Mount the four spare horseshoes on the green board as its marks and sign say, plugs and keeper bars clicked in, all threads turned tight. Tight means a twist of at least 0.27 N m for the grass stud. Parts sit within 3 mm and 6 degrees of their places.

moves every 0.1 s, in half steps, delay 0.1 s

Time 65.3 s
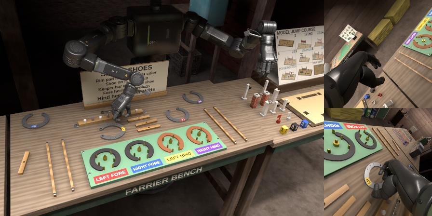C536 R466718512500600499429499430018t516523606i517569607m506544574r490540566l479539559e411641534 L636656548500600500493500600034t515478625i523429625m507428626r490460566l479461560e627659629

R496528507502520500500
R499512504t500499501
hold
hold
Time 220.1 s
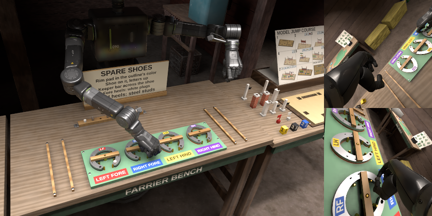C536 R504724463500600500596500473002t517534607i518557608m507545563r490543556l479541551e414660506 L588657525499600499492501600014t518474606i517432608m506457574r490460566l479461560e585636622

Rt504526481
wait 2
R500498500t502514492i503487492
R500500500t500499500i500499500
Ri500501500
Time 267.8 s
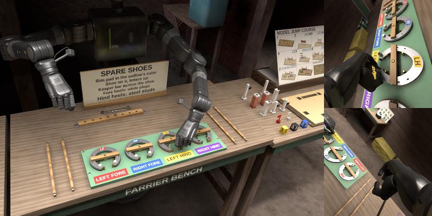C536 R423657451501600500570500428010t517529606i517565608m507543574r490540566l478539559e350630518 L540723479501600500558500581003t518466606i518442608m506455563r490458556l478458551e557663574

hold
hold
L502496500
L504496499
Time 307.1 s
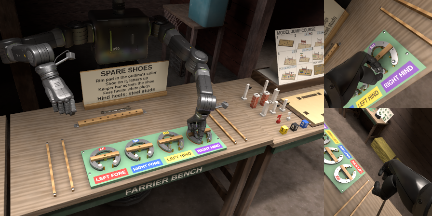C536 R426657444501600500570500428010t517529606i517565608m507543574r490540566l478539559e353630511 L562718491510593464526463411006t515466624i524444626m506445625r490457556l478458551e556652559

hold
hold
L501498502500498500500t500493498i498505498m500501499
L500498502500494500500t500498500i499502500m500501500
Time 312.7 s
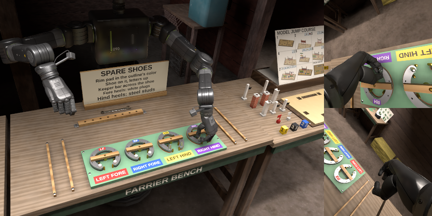C536 R426657444501600500570500428010t517529606i517565608m507543574r490540566l478539559e353631511 L563718490474592528436462566004t515464624i525443626m506446624r490459557l478459552e565661572

L490498498500622500500m500504499r500499499l500499499
L490498500500624500500r500498499e491488484
L489498502500624502500e488488481
L491498504500622502500e483490476
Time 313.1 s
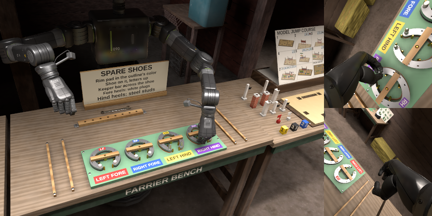C536 R426657444501600500570500428010t517529606i517565608m507543574r490540566l478539559e353631511 L563718489503592538507462592004t515464624i524443626m506446625r490457556l478458551e565659571

L490498506500622500500e478492472
L492498508498624500500t502487496m500501500e474492469
L494498509500624502500t501490497i498509497m500499500e469488466
L498498510500624502500
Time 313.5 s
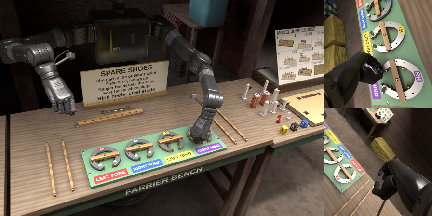C536 R426657444501600500570500428010t517529606i517565608m507543574r490540566l478539559e353631511 L562718489530593523574462556004t515464624i524444626m506446625r490457556l478458551e561657566

L500498510500622500500
L501498513500624500500t502488496i497510496m500501500
L502498511500624500500t502487496i497511496m500502500
L504498511500622500500t502485495m500503499
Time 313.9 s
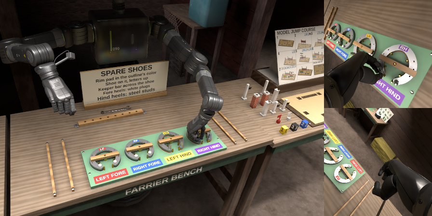C536 R425657444501600500570500428010t517529606i517565608m507543574r490540566l478539559e352630511 L561718490536593492591463481005t515464624i524444626m506446625r490457556l478458551e556655560

L506498510500622500500m500502499
L508498510500622498500i497512495e499488496
L508498508500616500500e505488503
L507498506500576500500e505492503
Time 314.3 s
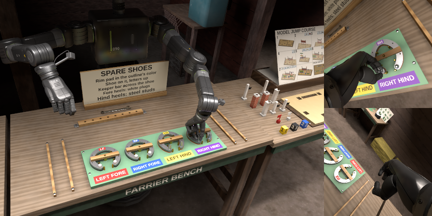C536 R426657444501600500570500428010t517529606i517565608m507543574r490540566l478539559e353630511 L562718490519593468546463420004t515464624i524444626m506446625r490457556l478458551e554654558

L503498503500532500500
hold
L501498502
hold
Lt501493498i498506498m500501500
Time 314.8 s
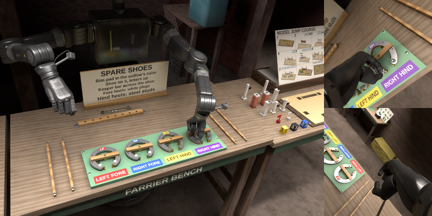C536 R426657444501600500570500428010t517529606i517565608m507543574r490540566l478539559e353630511 L562718490510593465526463411004t515464624i524444626m506446625r490457556l478458551e555653558

L501498502498496500500t500499500i500501500m500501500
L501496502498490500500t500501500i500499500m500499500
L500492502500484500500t500502500i500499500m500498500
L498490501500458500500t500502500i500498500m500497500
L496492499500418500500t500503500i500498500m500497500
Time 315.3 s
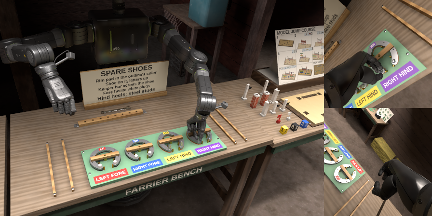C536 R426657444501600500570500428010t517529606i517565608m507543574r490540566l478539559e353630511 L562718490513593465531463413008t515466625i525441626m506444625r490457556l478458551e555653559

L494498499500390500500t500504500i499494499m500493500r500502504l500502503
L495498497500378500500r500501503l500501503
L497498495500376500500i499497499r500502507l501502506e510504511
L501498496498376500500r500500504l501500503
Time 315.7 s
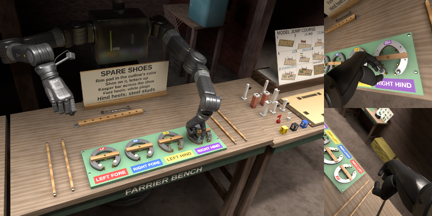C536 R426657444501600500570500428010t517529606i517565608m507543574r490540566l478539559e353630511 L562717490532593481579463451018t514470625i524436626m506438625r490458559l478459553e554654558

L501498496498376500500i500501500r500500504l500500503
L503498497500376500500i500501500r500500502l500500502
L505498495500376500500r500500502
L505498495500376500500e526508531
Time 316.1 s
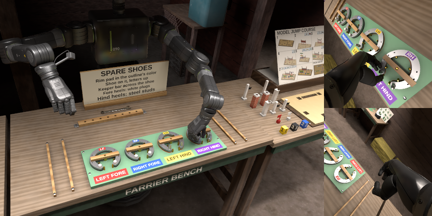C536 R426657444501600500570500428010t517529606i517565608m507543574r490540566l478539559e353631511 L562717489536593512588462527019t515470624i524436625m506437625r490459564l478460557e558656563

L507498497500376500500r500501501l501500501
L506498499498378500500r500501501
L508498502498376500500l500501501
L508498502500376500500r500500501l500501501
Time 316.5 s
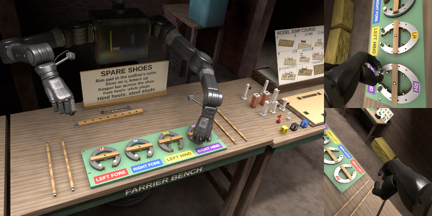C536 R426657444501600500570500428010t517529606i517565608m507543574r490540566l478539559e353630511 L562717489515592535537462585019t515470625i524436625m506436625r490459565l479460559e563658569

L510498502500374500500e509502512
L507500506500374500500e506500508
L508498508500376500500
L506498508500376500500
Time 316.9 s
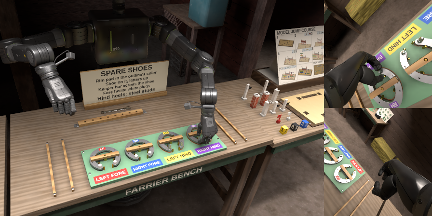C536 R426657444501600500570500428010t517529606i517565608m507543574r490540566l478539559e353631511 L563717489484592535461462584019t515470625i524436625m506436625r490460566l478461560e566659572

L504498509500376500500
L502498511500374500500
L502496511500374500500
L498498510500376500500e473506473
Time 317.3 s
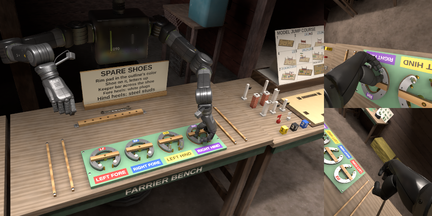C536 R426657444501600500570500428010t517529606i517565608m507543574r490540566l478539559e353631511 L563717490464593510411462525019t515470625i524436625m506436625r490460566l478461560e564661571

L498498510500378498500
L496498509500376498500
L496502509500376500500
L494506507500376500500
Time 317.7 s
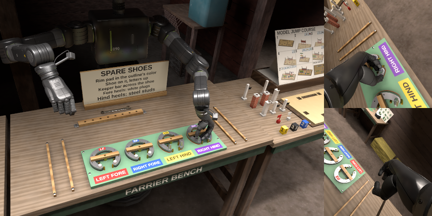C536 R426657444501600500570500428010t517529606i517565608m507543574r490540566l478539559e353630511 L563717490469593479423463449019t515470625i524436625m506436625r490460566l478461560e558663566

L494506507500402500500
L497504505500446500500
L501500504m501500500
Lm501499501
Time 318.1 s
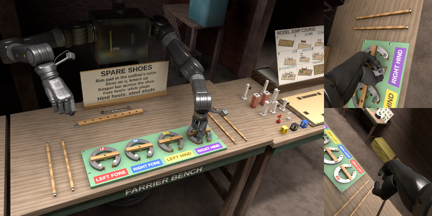C536 R426657444501600500570500428010t517529606i517565608m507543574r490540566l478539559e353630511 L562718490488593465470463412018t515470625i524436625m506437625r490460566l478461560e552665562

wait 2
Lm500498501
Lt500494500i500505500m500504501
L502500500500502500500m500504500
Lt500494500i500505500m500505500
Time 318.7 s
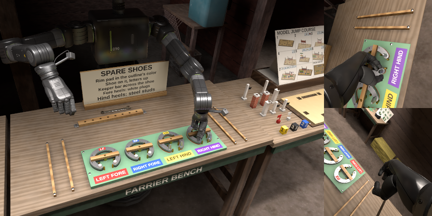C536 R426657444501600500570500428010t517529606i517565608m507543574r490540566l478539559e353630511 L562718490488593465471463412016t515469625i524438625m506439625r490460566l478461560e552665562

L501498502500504500500t500499500i500505500m500505500
L501498502500506500500i500501500m500505500e505492503
L501498502498508500500t501494498i499503499m500502499r500500499
L502498500498512500500t502487496i499504498m499502498r500500497l501499498
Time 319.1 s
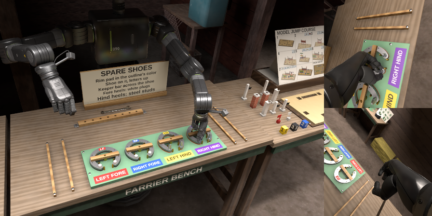C536 R426657444501600500570500428010t517529606i517565608m507543574r490540566l478539559e353630511 L562718490487593465468463413009t515467625i524442626m507444626r490460566l478461560e552664562

L501498502500520500500t501487496m499503497
L506498501500546500500i499505498r500500497l501500497
L508498500500584502500r500500497l500500498
L509498498500612502500i499506498r500500497l500500498
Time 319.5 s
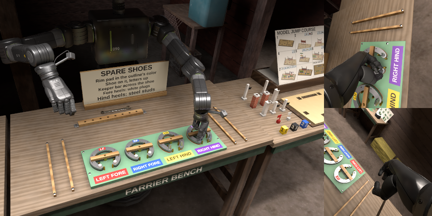C536 R426657444501600500570500428010t517529606i517565608m507543574r490540566l478539559e353630511 L562718490482593468454463419006t515464624i524441626m506445624r490460563l479460557e554664563

L507498497500622500500r500500497l500500498
L506498493498622500500e533488526
L504498493498622501500t500490497m501501500r500499497l501499498e533484524
L502498492500622502500l501499498
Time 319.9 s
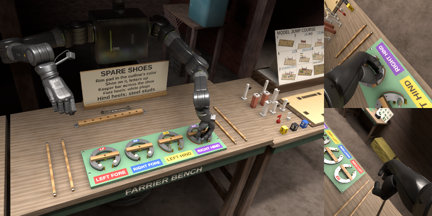C536 R426657445501600500570500428010t517529606i517565608m507543574r490540566l478539559e353630511 L563718490464593491410463476006t515464624i524441625m506445624r490460560l479460555e560663568

L499498494500624500500r500499498l500499498
L495498495498622500500t500489497i498506498r499499498l500499498
L495498495498622501500
L493500496500622502500t499489496i498507498m500502499r500499499l500499499
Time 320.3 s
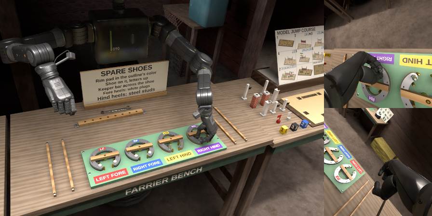C536 R426657444501600500570500428010t517529606i517565608m507543574r490540566l478539559e353630511 L563718490469593522423462552006t515464624i524441625m506445624r490458557l479459552e565661572

L492500498500622500500t499490497m500501500r500499499e503488497
L490498500498624500500t499489496m500502499
L489498502498622501500t499488495i499508497
L491500504500624502500t499489496
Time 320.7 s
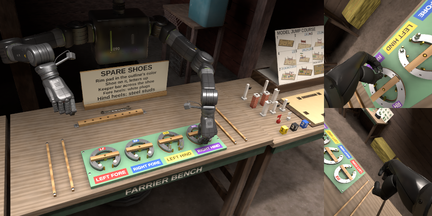C536 R426657444501600500570500428010t517529606i517565608m507543574r490540566l478539559e353631511 L563718489495593538487462592006t515464624i524441626m506445624r490457556l478458551e565659571

L490498506500622500500t499490497i499506498m500501500r500499500
L492498506500622500500
L494498507500622500500
L496498509500624500500
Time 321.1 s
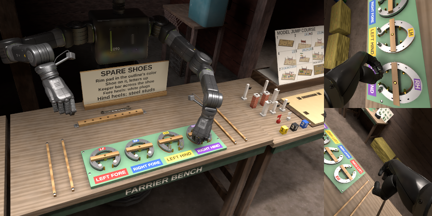C536 R426657444501600500570500428010t517529606i517565608m507543574r490540566l478539559e353631511 L562719489525593529560462570006t515464624i524441625m506445624r490457556l478458551e562658567

L497498512500626500500t499488496i498507498
L499498512500626500500t499487495m500502499e473480467
L501500513500624500500t499489496m500501499
L504498511500622500500
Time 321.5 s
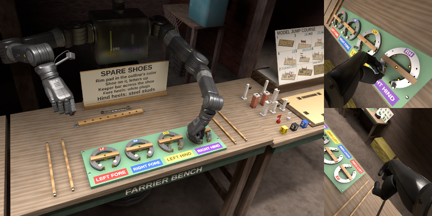C536 R426657444501600500570500428010t517529606i517565608m507543574r490540566l478539559e353630511 L562719489538593500593462500006t515464624i524441626m506445624r490457556l478458551e556656561

L506498512500622500500t498491497
L506498510500622500500m501501500
L508498510500622500500
L506498508500598500500
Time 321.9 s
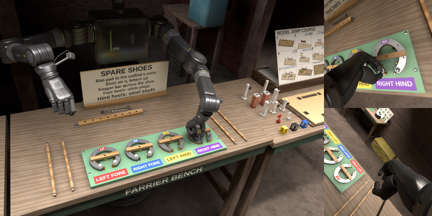C536 R426657444501600500570500428010t517529606i517565608m507543574r490540566l478539559e353630511 L562719490525593472562462431006t515463624i524441626m506444624r490457556l478458551e554654558

L505500505500552500500
hold
hold
Lt498488496i499508497
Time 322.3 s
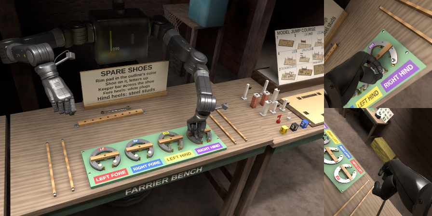C536 R426657444501600500570500428010t517529606i517565608m507543574r490540566l478539559e353630511 L562719490510593464526463411006t515464624i524441626m506445624r490457556l478458551e555654559

Lt499491497i499506498
L501498502500498498500t500497499i499502499
L501498502500494498500t500501500i499499500m500499500
L501494502500486500500t500501500i500498500m500498500
L500488502500474500500t500502500i500498500m500497500e499490496
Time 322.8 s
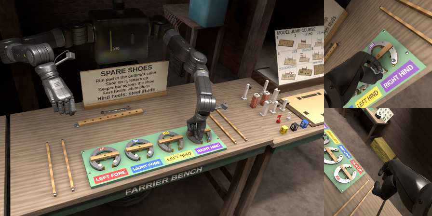C536 R426657444501600500570500428010t517529606i517565608m507543574r490540566l478539559e353630511 L562719490511593465527463411007t515465624i524440626m506445624r490457556l478458551e554654559

L496488499500438500500t500502500i500498500m500497500e495492497
L495492497498402500500t500504500i500496500m500496500e495498495
L495500497500382500500i500498500m500496500r500502503l500502502
L497500497500376500500m500497501r500501503l500501503
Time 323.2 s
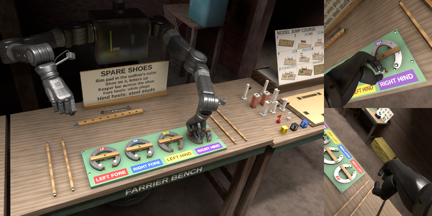C536 R426657444501600500570500428010t517529606i517565608m507543574r490540566l478539559e353630511 L562717490524593471559463429014t515467624i524437626m506441624r490457556l478458551e554653558

L497500495500376500500i500501500m500498501r500502506l501502506
L499496494498376500500r500500504
L503498497500378500500m500499500r500500502l500500503
L505498497500378500500r500500502l500500502e530508530
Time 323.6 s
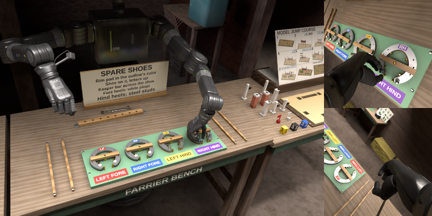C536 R426657444501600500570500428010t517529606i517565608m507543574r490540566l478539559e353630511 L562717489538593500593462498017t515469624i524437626m506437625r490459562l479461557e556655560

L505498497500376500500
L505498497498374500500r500500502
L507498497498376500500r500500502l500500501
L509498498500376500500
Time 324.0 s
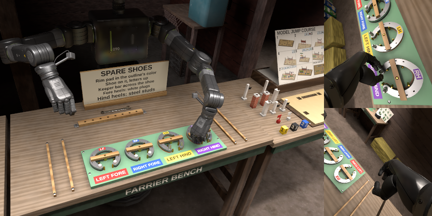C536 R426657444501600500570500428010t517529606i517565608m507543574r490540566l478539559e353631511 L562717489525592528562462568018t515469624i524437626m506437625r490459564l478461559e562657567

L508498502500376502500r500501501
L507498504500376500500r500501501e513502515
L509498504500374500500e509500512
L509498506500376500500e503502505
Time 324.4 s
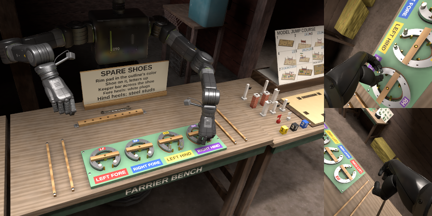C536 R426657444501600500570500428010t517529606i517565608m507543574r490540566l478539559e353631511 L563717489495593538489462592018t515469624i524437626m506437625r490460566l478461559e565659572

L506498508500376500500e496506499
L504498509500376500500
L504498509500376500500
L502498511500376500500
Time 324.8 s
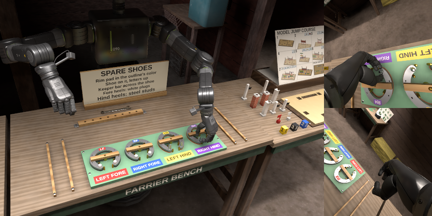C536 R426657444501600500570500428010t517529606i517565608m507543574r490540566l478539559e353631511 L563717490469593521424462552018t515469624i524437626m506437625r490460566l478461559e565660572

L500498510500374500500
L498498510500376500500e471506473
L498500510502376500500e468502470
L498498510502376500500
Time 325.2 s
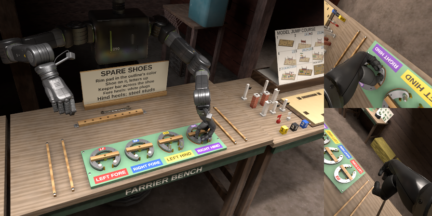C536 R426657444501600500570500428010t517529606i517565608m507543574r490540566l478539559e353631511 L563717490463592490411462476018t515469624i524437626m506437625r490460566l478461559e561662568

L494504509500376500500
L492508508500384500500
L495508505500424500500
L499502504500468500500
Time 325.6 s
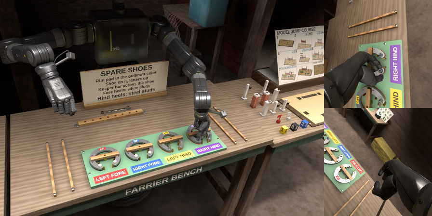C536 R426657444501600500570500428010t517529606i517565608m507543574r490540566l478539559e353631511 L562718490483593466458462417018t515469624i524437626m506437625r490460566l478461559e554664563

hold
hold
Lt500497500i500503500m499501501
L498500501t500495500i500506500m500504501
L498500501500504500500
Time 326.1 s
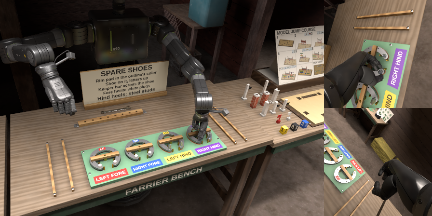C536 R426657444501600500570500428010t517529606i517565608m507543574r490540566l478539559e353630511 L563719491488593465471463412016t515469624i524437626m507438625r490460566l478461559e553664562

L498500501500506500500i500506500m500505500
L498500501500508502500t500501500i500506500m499506500
L500498502500512502500t500499500i500502500m499501500
L501498502498518500500t501492498i499503499m500502499r500500499
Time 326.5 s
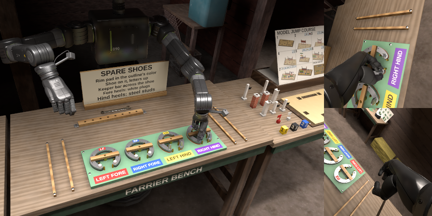C536 R426657444501600500570500428010t517529606i517565608m507543574r490540566l478539559e353630511 L563719491487593465469463413009t515467625i524444626m507443626r490460566l478461559e553664562

L504498501498532500500t501486496i498504498m500504497r500500497l501500498
L506500499500564500500t501488496
L509498498500598500500r500500497l501500497e528490519
L507498497498618500500i499506498r500500497e537488527
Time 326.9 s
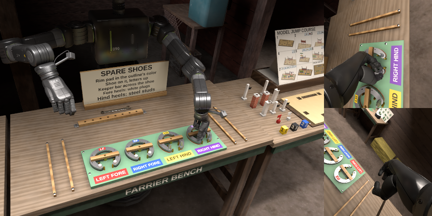C536 R426657444501600500570500428010t517529606i517565608m507543574r490540566l478539559e353630511 L563719490479593469448463423007t515465624i524443626m506443625r490460564l479460558e554664564

L507500496498622501500t500490497r500500497l500500498
L506500493500624502500t500488496i499506497r500500497l500500498
L503498495500622500500t500489497i499505498m500503499r500500497l500499498
L501500494500622500500t499488496i498507497m500503498l500499498e524488520
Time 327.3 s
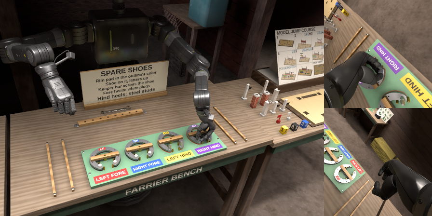C536 R426657445501600500570500428010t517529606i517565608m507543574r490540566l478539559e353630511 L563719490463593495409462486006t516465624i524443626m506444625r490460560l479460555e561662569

L499498496498622501500t499490497i499506498m500502499r500499498l500499498
L497498495498622501500t499488497i498507498m500503499l500499498
L495498497498624500500t499487496l500499498
L494498499500622500500t499486495i498509497m500505498r499499499
